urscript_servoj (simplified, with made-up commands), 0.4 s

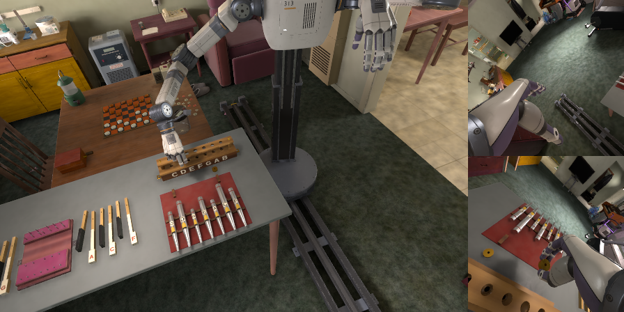R joints -3 55 1 77 81 -51 -42, 477 -529 945, 0 1 -100, 94 35 0, 19, tips 14 29 124, 24 62 125, 6 65 125, -10 43 56, -22 42 51. L joints 105 30 -72 97 72 -98 63, 572 88 1416, 0 0 -100, -100 0 0, 96, tips 15 12 123, 21 -106 124, 4 -106 125, -13 -107 122, -28 -104 102. Torso joints 898. Base. Camera 1266 -224 1816, -67 -7 -74, 1 100 -10
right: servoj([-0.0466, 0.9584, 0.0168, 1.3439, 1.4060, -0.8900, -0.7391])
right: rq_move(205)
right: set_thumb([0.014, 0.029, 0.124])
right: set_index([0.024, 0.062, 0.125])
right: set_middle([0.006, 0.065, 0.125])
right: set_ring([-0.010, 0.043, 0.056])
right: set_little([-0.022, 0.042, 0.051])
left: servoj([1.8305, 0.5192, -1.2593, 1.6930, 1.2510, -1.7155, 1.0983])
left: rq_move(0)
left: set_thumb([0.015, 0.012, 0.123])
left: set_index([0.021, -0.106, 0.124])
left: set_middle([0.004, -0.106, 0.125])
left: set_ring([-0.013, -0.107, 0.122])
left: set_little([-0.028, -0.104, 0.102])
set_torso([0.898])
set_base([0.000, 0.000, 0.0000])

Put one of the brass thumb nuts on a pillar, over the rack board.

right: servoj([0.1301, 0.9800, 0.0411, 0.9095, 1.6206, -1.1260, -1.3077])
right: rq_move(246)
right: set_thumb([0.016, 0.045, 0.120])
right: set_index([0.023, 0.056, 0.123])
right: set_middle([0.006, 0.057, 0.122])
right: set_ring([-0.011, 0.044, 0.055])
left: servoj([1.8302, 0.5191, -1.2598, 1.6915, 1.2507, -1.7151, 1.0968])
set_base([0.000, 0.000, -0.0001])
